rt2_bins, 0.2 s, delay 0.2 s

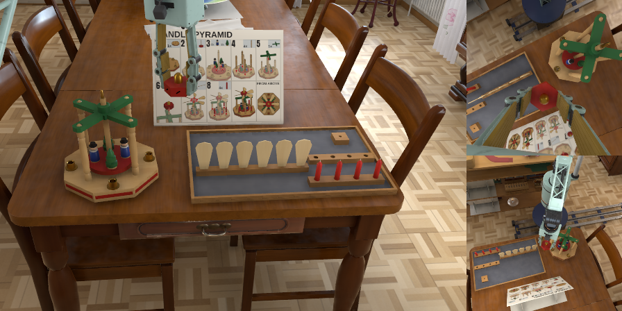R 748 -345 1010, 1 -2 -100, 56 83 -1, 65. Base. Camera -358 -345 1544, 82 -11 -57, -11 -99 4

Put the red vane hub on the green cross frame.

0 119 162 144 128 128 109 176 128 128 128
